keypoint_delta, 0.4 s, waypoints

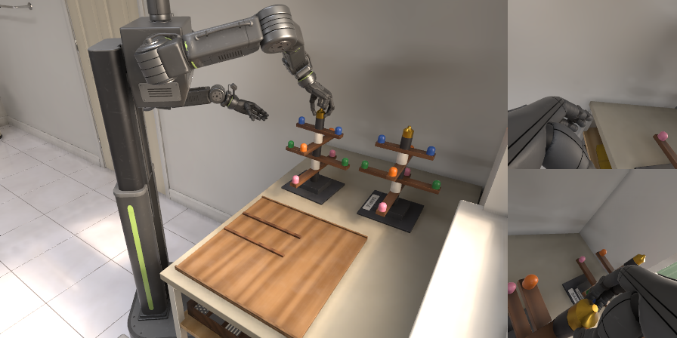R 231 439 1182, 0 100 -1, 97 0 -24, 27, tips 13 20 105, 20 61 106, 5 57 105, -8 36 47, -18 35 43. L 22 543 1417, 64 51 -57, -58 -16 -80, 81, tips 13 10 103, 18 -89 104, 3 -90 105, -11 -90 102, -24 -88 86. Base. Camera 742, 0 49 87, 100 1 0

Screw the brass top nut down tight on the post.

R499500498502501456498501544t500497500i500504500m500505500r500499500l500500500 L500500499 B500500500
